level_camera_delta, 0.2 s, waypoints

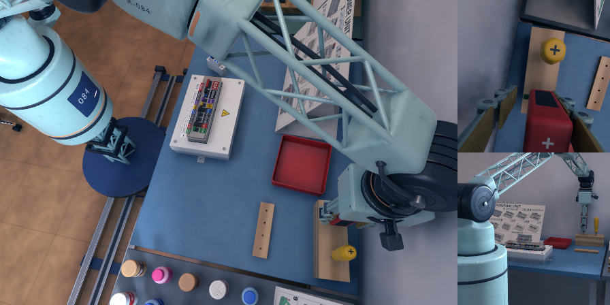R 207 667 119, -1 100 0, -99 -1 12, 66. Camera 794, -9 91 41, 100 10 0

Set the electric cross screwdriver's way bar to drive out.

R491487501499500498499
